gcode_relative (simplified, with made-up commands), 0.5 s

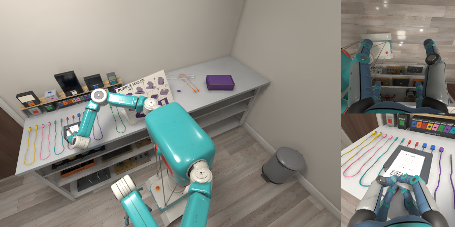R 580 -423 83, 31 -81 -51, -78 8 -62, 1, tips 0 -8 123, 8 0 121, 0 6 122, -6 0 122. L 365 197 167, -1 1 -100, 73 68 0, 126, tips 0 73 123, 73 0 123, 0 -73 124, -73 0 123. Base. Camera 319 449 973, -34 -60 -73, -87 50 0

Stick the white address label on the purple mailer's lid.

T1 G91 G1 X-0.4 Y-2.0 Z19.2 A0.0 B0.0 C0.0 S0.0
T1 M100 (index) 0.6 0.0 1.5
